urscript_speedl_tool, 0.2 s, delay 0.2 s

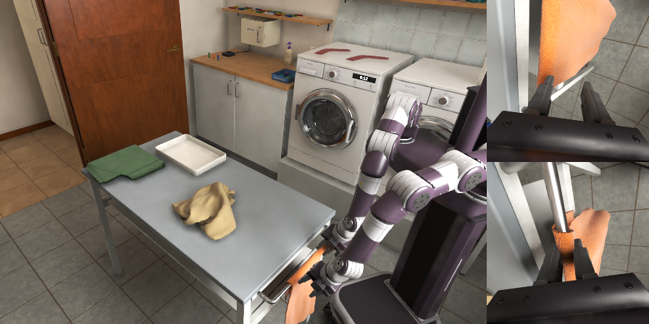R 328 967 900, -31 90 29, 68 43 -60, 22. L 237 951 715, -37 87 33, 65 49 -57, 45. Base. Camera 1727, 1 54 84, 100 -2 0

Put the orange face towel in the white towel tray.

speedl(in_tool([0.000, 0.000, 0.000, 0.00, 0.00, 0.00]), a=5) # right
rq_move(203) # right
speedl(in_tool([0.007, -0.085, 0.032, -0.07, -0.01, 0.00]), a=5) # left
rq_move(132) # left
set_base([0.000, 0.000, 0.00])
